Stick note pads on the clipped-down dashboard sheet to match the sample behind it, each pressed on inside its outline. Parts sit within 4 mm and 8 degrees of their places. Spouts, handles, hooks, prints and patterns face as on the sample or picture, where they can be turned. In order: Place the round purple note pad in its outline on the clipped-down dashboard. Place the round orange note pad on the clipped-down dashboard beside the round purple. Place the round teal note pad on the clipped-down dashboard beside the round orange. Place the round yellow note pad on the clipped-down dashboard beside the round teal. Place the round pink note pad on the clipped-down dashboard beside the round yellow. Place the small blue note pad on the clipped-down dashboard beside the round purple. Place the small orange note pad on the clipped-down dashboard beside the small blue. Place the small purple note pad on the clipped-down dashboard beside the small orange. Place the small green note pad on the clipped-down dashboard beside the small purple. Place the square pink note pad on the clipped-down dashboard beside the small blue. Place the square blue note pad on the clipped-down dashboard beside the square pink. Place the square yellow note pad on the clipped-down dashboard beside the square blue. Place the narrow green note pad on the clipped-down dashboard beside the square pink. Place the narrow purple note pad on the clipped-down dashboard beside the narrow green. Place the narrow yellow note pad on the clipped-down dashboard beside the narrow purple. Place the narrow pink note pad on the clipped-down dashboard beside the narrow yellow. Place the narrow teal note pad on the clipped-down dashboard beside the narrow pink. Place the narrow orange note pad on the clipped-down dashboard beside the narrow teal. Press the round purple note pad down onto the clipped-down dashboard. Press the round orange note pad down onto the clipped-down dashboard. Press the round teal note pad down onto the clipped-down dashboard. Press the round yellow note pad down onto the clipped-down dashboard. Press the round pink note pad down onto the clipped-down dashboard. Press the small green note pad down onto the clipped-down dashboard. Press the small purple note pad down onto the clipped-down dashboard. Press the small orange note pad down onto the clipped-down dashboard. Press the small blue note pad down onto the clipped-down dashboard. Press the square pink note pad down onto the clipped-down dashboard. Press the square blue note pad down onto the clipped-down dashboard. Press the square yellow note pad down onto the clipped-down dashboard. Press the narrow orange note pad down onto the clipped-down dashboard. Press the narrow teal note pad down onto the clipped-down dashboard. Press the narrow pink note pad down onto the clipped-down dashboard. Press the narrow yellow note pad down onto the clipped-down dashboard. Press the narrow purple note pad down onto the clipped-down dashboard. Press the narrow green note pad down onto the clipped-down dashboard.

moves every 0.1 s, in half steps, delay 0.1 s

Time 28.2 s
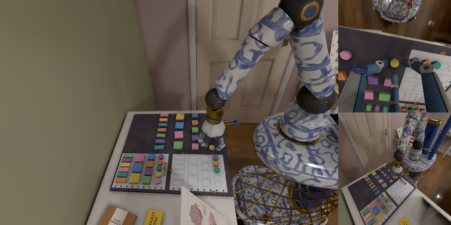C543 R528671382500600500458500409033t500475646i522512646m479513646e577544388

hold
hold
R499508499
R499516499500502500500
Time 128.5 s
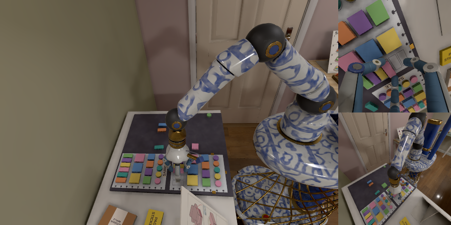C543 R491673351495598481411486456047t500468646i527515646m473516646e555560377

R500508500m501499500
R500502500t500501500
R500500500t500499500m499500500
hold
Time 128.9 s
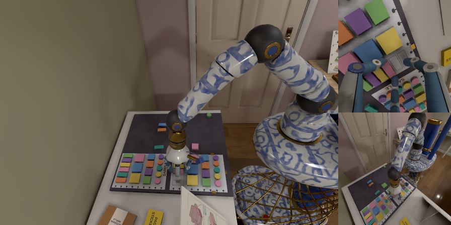C543 R491674351494598481411486456047t500468646i527515646m473517646e555561377

hold
R500498500
R499494501
R499490501
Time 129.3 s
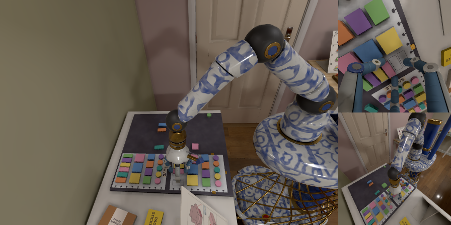C543 R491674351494598481411486456048t500468646i527515646m472517646e555560377

R499486501
R497482500t500497500i503502500m498501500
R494482503t500496500i504502500m497502500
R495484509499498499500
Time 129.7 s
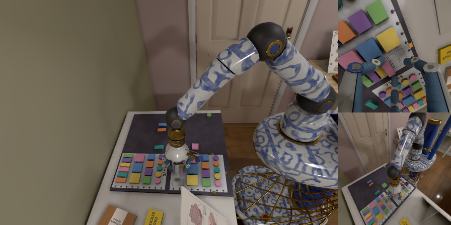C543 R490671351494598480411486456051t500466646i528516646m471517646e556559377

R488488522i503502501m498501500
R478490532499498499500t500499500
R467494549499496499500i502501501m499500500
R458496562499496499500
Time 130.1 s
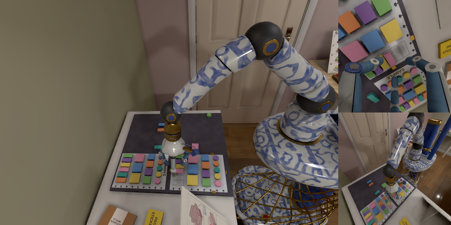C543 R486669356496598479412486455057t500463646i531518646m469519647e555560380

R452500573497496497500
R450502576
R452504573500496497500
R458504565500496497500
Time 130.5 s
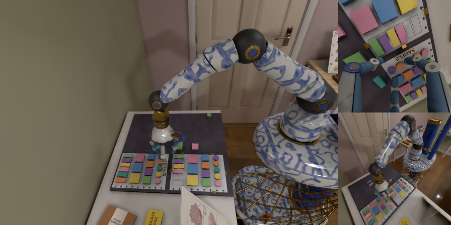C543 R476669372498597478413487453058t500463646i532518647m468519647e549566388

R466506550499498499500
R477506536499498499500
R486506520
R492504512
